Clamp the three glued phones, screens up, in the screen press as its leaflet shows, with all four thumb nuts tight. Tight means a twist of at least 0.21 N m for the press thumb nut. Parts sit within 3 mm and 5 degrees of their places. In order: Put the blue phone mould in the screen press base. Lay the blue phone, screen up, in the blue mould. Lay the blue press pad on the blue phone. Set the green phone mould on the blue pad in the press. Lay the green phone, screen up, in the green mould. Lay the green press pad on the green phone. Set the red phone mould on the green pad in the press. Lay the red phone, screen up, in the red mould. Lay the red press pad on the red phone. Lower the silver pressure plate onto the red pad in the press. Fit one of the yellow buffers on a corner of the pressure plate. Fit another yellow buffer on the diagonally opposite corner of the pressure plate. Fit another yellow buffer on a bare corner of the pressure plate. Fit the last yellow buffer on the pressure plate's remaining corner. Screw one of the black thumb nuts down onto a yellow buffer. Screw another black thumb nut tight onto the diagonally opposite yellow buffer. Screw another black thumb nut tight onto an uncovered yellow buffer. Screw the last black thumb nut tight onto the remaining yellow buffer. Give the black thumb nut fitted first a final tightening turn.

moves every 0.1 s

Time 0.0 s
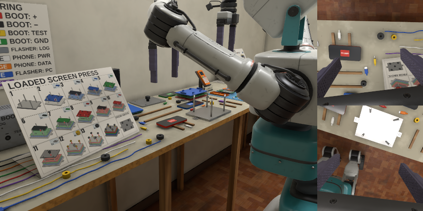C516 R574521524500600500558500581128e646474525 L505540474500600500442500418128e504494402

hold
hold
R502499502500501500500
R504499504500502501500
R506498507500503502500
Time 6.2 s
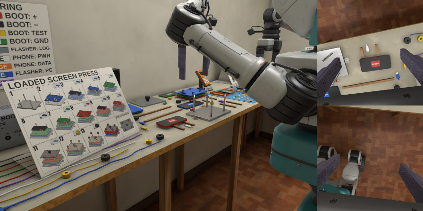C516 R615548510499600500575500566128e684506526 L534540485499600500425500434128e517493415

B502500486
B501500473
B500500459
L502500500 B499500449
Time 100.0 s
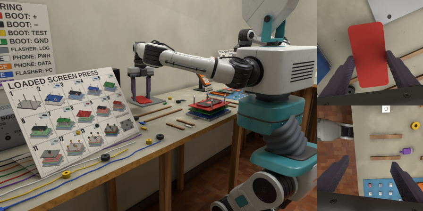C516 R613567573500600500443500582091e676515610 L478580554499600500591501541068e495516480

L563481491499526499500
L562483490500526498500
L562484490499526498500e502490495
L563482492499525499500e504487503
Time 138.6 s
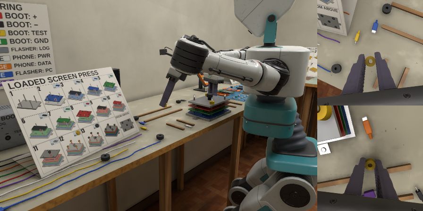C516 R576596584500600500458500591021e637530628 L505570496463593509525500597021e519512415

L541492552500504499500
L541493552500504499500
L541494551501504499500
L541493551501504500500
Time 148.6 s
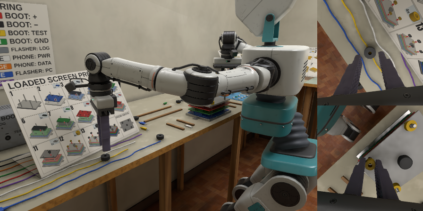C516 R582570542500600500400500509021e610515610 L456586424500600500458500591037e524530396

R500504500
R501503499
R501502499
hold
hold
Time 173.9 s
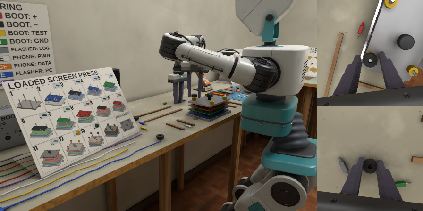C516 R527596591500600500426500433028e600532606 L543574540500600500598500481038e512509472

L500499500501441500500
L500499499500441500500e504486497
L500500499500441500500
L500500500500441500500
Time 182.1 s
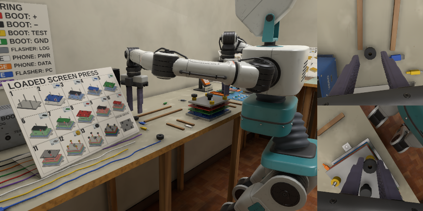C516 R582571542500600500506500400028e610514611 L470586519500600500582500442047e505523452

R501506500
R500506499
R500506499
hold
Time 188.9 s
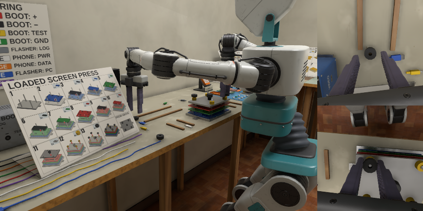C516 R582574542500600500418500442029e612509610 L470586519500600500582500442047e505523452

R501500499499560500500
R501500499500560500500
R500500499500559500500e507482496
R500500499500559500500
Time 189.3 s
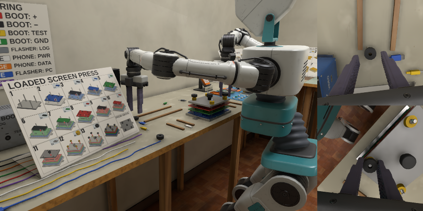C516 R582574542500600500402500518029e615501609 L470586519500600500582500442047e505523452

R500500499500559500500e507482494
R500500499500559500500
R500500499500559500500e508481492
R500500499500559500500
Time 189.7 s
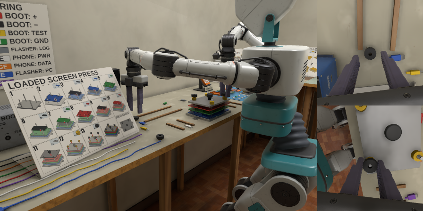C516 R582574542500600500463500593029e619493606 L470586519500600500582500442047e505523452

R500500499500559500500e508480491
R500500499500559500500
R500500499500559500500e509480488
R500499499500559500500
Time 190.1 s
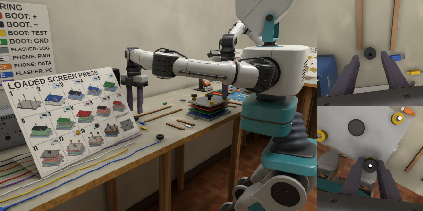C516 R582574542500600500540500592029e622485601 L470586519500600500582500442047e505523452

R500499500500558500500e510479485
R500499500500558500515
R500499500500559500509
R500499500500555500500e509480480
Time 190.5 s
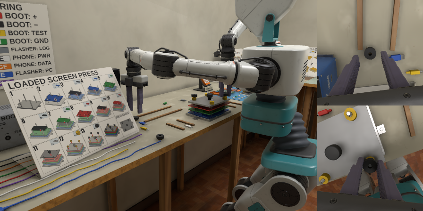C516 R582574542500600500599500516029e626476594 L470586519500600500582500442047e505523452

R500499500501534500500
R500500500501512500500
hold
hold
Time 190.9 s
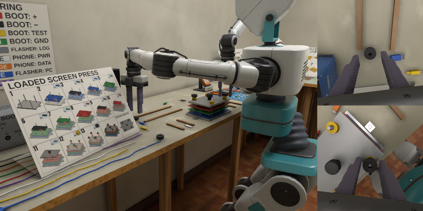C516 R582574542500600500599500484038e628472590 L470586519500600500582500442047e505523452

hold
hold
R500500500500476500500
R500500500500452500500
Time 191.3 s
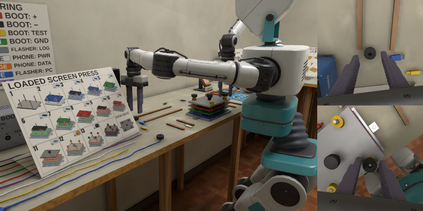C516 R582574542500600500600500499038e627474592 L470586519500600500582500442047e505523452

R500500501499444500500e493521520
R500500501500444500500
R500500500500444500500
R500500499500444500500e491519513
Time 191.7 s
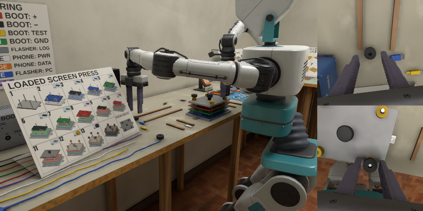C516 R582574542500600500558500582038e623483600 L470586519500600500582500442047e505523452

R500500500500444500500
R500500500500443500500e492517510
R500500500500443500500
R500500499500444500500
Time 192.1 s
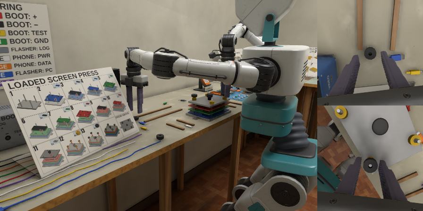C516 R582574542500600500475500597038e620491605 L470586519500600500582500442047e505523452

R500500499500444500500e492517506
R499500500500444500500
R500500500500444500500
R500500500500444500500e493515505
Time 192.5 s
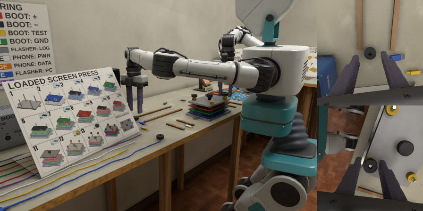C516 R582574541500600500416501554038e616500608 L470586519500600500582500442047e505523452

R500501500500444500500
R499501501500444501500
R500500501500444501500e495515503
R501500501500443500500
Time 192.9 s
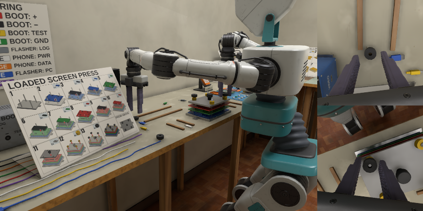C516 R582574542500600500404500472038e614507610 L470586519500600500582500442047e505523452

R501500500500443500500e494514501
R500500500500444500500
R500501500500444500500
R500501500500444500500e494513500
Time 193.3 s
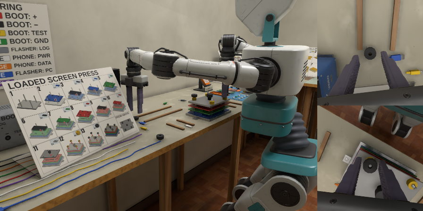C516 R582574542501600500459500409038e611514611 L470586519500600500582500442047e505523452

R499500500500444501500
R499500499500444501485
R500500499500444500500e494513499
R500500500500451500500
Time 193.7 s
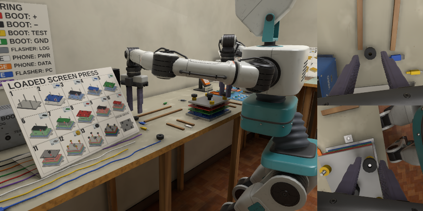C516 R582574542500600500550500413038e608519611 L470586519500600500582500442047e505523452

R500500501500492500500
R500501501500536500500
R500500500500555500500e506484500
R500500500500559500500
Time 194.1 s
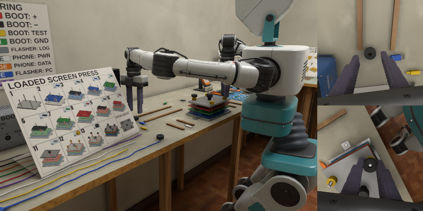C516 R581574542500600500514500401027e609517611 L470586519500600500582500442047e505523452

R500500500500559499500
R500500500500559500500e506483499
R500500500500559500500
R500500500500559500500
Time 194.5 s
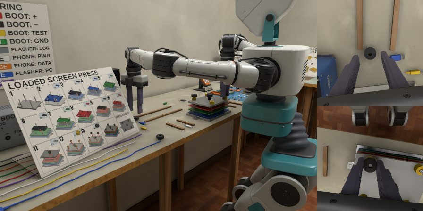C516 R582574542500600500423500436027e612511611 L470586519500600500582500442047e505523452

R500500499500559500500e506483497
R499500499500559500500
R499500499500559500500e506482496
R499500499500559500500
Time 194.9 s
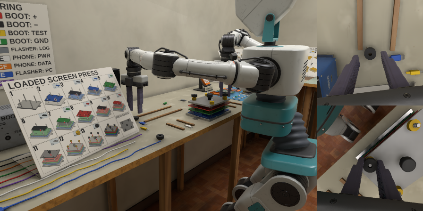C516 R582574542500600500400500509027e615503609 L470586519500600500582500442047e505523452

R499500499500559500500
R499500499500559500500e507482494
R499500499500558500500
R499500499500558500500e507481492
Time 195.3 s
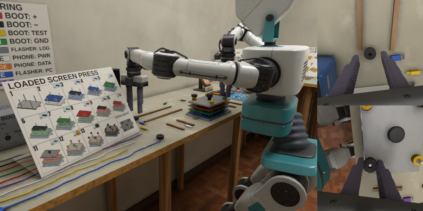C516 R582574542500600500454500589027e618496607 L470586519500600500582500442047e505523452

R498499499500559500500
R498499499500559500500e507480490
R498499499500559500500
R498499499500559500500e509480488
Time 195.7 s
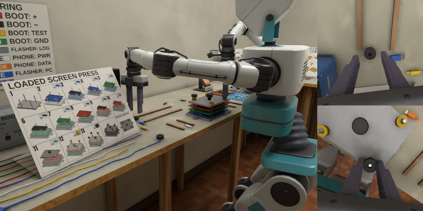C516 R582574542501600500541500591027e621488603 L470586519500600500582500442047e505523452

R499499499500559501500
R499499499501559501500
R499499499500559500500e509478482
R500499500500559500514
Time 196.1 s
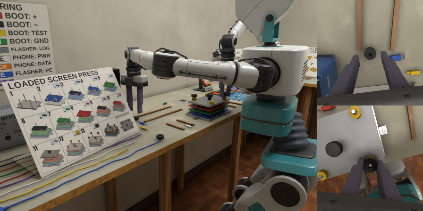C516 R582574542500600500597500524027e625479596 L470586519500600500582500442047e505523452

R500500500500558500511
R500500500500550500500e508481480
R500500499500509500500
R500500499501465500500
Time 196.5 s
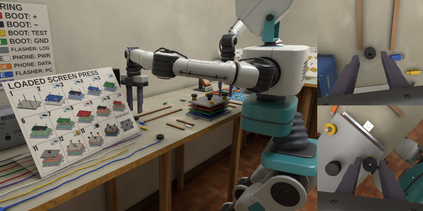C516 R582574541500600500599500487038e628472590 L470586519500600500582500442047e505523452

R500501501500445500500
R500500501500441500500e491521520
R500500500500441500500
R500500500500441500500e491520514
